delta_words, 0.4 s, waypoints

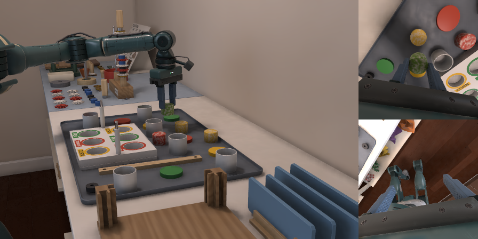R -419 152 698, -1 100 0, -27 0 -96, 110. L -47 351 1364, 1 100 0, -65 1 -76, 41. Base. Camera 448, -1 29 96, 100 2 0

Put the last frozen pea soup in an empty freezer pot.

R right 0 L left 40 up 16 near 51 tipaway 0 close 4 B500500500
